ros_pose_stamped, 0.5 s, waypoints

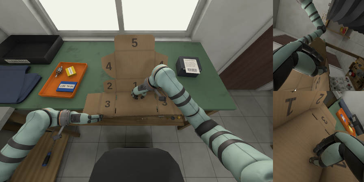R 446 -14 776, 7 -4 -100, 1 100 -4, 13, tips 13 26 105, 18 52 105, 3 52 105. L 328 183 786, 32 -52 -79, 13 85 -51, 14, tips 13 -26 105, 17 -52 106, 4 -53 106. Base. Head 0 45. Camera 188 1 1261, 52 0 -85, 0 -100 0
right_pose: {position: {x: 0.4458, y: -0.0138, z: 0.7760}, orientation: {x: 0.005, y: 0.999, z: -0.020, w: 0.034}}
right_gripper: {position: 0.0133}
right_thumb: {thumb_x: 0.0133, thumb_y: 0.0261, thumb_z: 0.1049}
right_index: {index_x: 0.0178, index_y: 0.0520, index_z: 0.1052}
right_middle: {middle_x: 0.0035, middle_y: 0.0521, middle_z: 0.1055}
left_pose: {position: {x: 0.3277, y: 0.1826, z: 0.7864}, orientation: {x: 0.017, y: 0.947, z: -0.271, w: 0.175}}
left_gripper: {position: 0.0139}
left_thumb: {thumb_x: 0.0127, thumb_y: -0.0261, thumb_z: 0.1050}
left_index: {index_x: 0.0175, index_y: -0.0523, index_z: 0.1056}
left_middle: {middle_x: 0.0039, middle_y: -0.0527, middle_z: 0.1057}
base: {forward: 0.0000, left: 0.0000, turn_left: 0.000}
head: {pan: 0.000, tilt: 0.788}

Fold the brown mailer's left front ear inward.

right_pose: {position: {x: 0.4464, y: -0.0162, z: 0.7698}, orientation: {x: 0.004, y: 0.999, z: -0.025, w: 0.035}}
right_gripper: {position: 0.0157}
right_thumb: {thumb_x: 0.0137, thumb_y: 0.0259, thumb_z: 0.1047}
right_index: {index_x: 0.0177, index_y: 0.0557, index_z: 0.1064}
left_pose: {position: {x: 0.3734, y: 0.1583, z: 0.7929}, orientation: {x: -0.020, y: 0.963, z: -0.261, w: 0.059}}
left_thumb: {thumb_x: 0.0122, thumb_y: -0.0256, thumb_z: 0.1045}
left_middle: {middle_x: 0.0030, middle_y: -0.0517, middle_z: 0.1047}
base: {forward: 0.0002, left: 0.0000, turn_left: 0.000}
